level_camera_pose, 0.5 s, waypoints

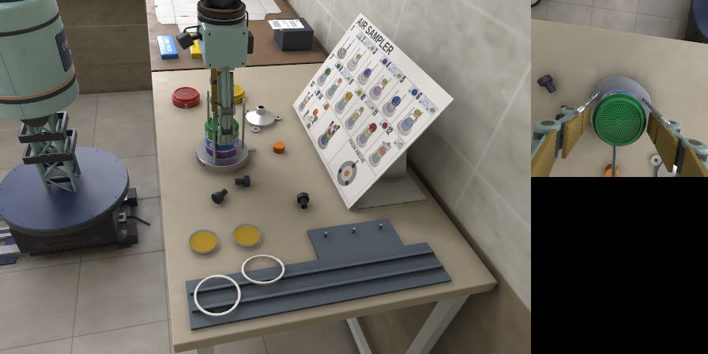R -64 533 778, 0 100 0, -23 0 97, 88. Base. Camera 632, 4 66 75, 100 -7 0
R484633445500600500477500597088 B500500500

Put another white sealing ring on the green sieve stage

R484624445500600500477500597088
